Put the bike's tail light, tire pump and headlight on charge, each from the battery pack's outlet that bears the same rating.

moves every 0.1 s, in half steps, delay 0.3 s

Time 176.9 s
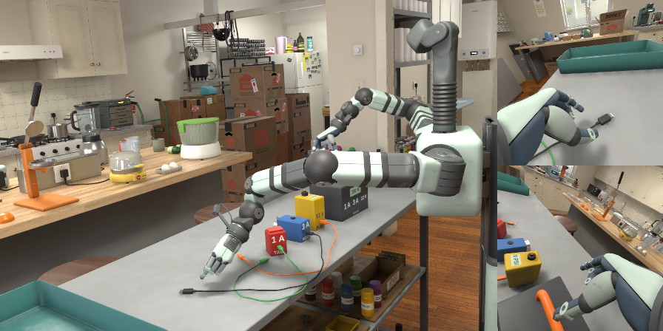C511 R566584694490593464403499525054t513494604i513584605m505537562r491534555e660551711 L460629545436577507510499600023t512486605i512436605m506463563r492466555e541563540

hold
hold
hold
L496502498500498500500t500496500i500503500
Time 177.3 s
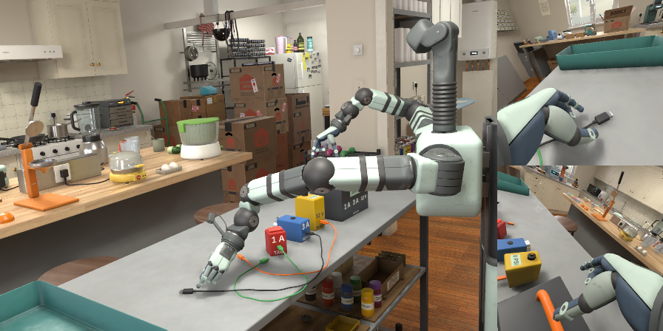C511 R566584694490593464403499525054t513494604i513584605m505537562r491534555e660551711 L458633545436577505508500600023t512486605i512436605m506463563r492466555e541567543

L489508495t500498499i500501500
L479516495500496500500t501492498i501507499m500500498r500500499
L472520496t500498500i500502500m499500500r500499500
L471518501501498502500t500497500i500503500
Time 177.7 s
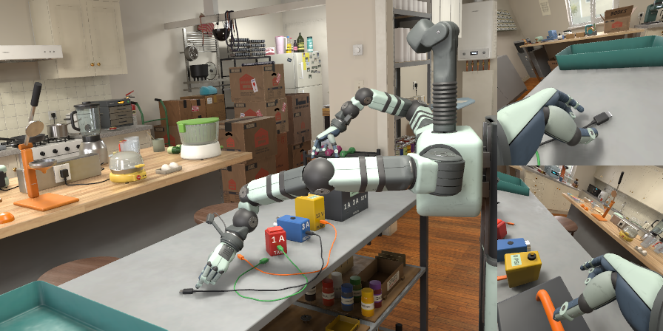C511 R566584694490593464403499525054t513494604i513584605m505537562r491534555e660551711 L456635545436577505507500600019t513483604i513438605m506463563r492466555e541569545

L483518497501498502500t500491499i501509499m500500498r500500498
L496516495t500501500i500499500m501500500r500501500
L501510492i500497501m500500501e508522511
L504506492499498498500t499506501i499494501r500500501e500502497
